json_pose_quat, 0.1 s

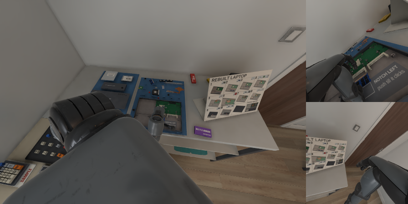R 581 -242 430, 0 0 -100, 100 0 0, 96, tips 17 -13 122, 29 106 123, 6 107 125, -18 107 121. L 356 259 34, 15 12 -98, -76 -62 -20, 31, tips 17 -14 110, 27 -79 111, 6 -43 75, -13 -40 67. Base. Head 48 55. Camera 99 53 662, 39 43 -82, 74 -68 0
{"right": {"position": [0.581, -0.242, 0.430], "rotation": [0.000, -0.707, -0.707, 0.000], "gripper": 0.096, "thumb": [0.017, -0.013, 0.122], "index": [0.029, 0.106, 0.123], "middle": [0.006, 0.107, 0.125], "ring": [-0.018, 0.107, 0.121]}, "left": {"position": [0.356, 0.259, 0.034], "rotation": [0.089, -0.899, 0.426, -0.041], "gripper": 0.031, "thumb": [0.017, -0.014, 0.110], "index": [0.027, -0.079, 0.111], "middle": [0.006, -0.043, 0.075], "ring": [-0.013, -0.040, 0.067]}, "base": [0.000, 0.000, 0.000], "head": [0.829, 0.954]}

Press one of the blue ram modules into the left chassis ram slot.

{"right": {"position": [0.582, -0.242, 0.430]}, "left": {"position": [0.356, 0.259, 0.024], "thumb": [0.017, -0.013, 0.109], "ring": [-0.013, -0.039, 0.067]}, "head": [0.828, 0.954]}
